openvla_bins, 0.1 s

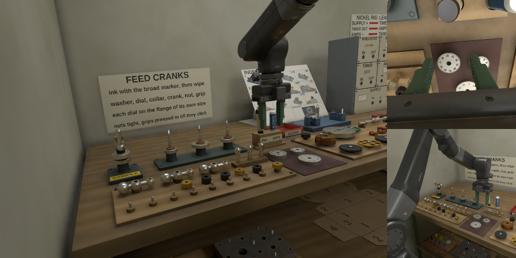R 242 -17 748, 8 97 22, 93 -15 34, 52. Camera 1129, -8 -97 -22

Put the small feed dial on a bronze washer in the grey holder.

143 135 124 128 128 128 120
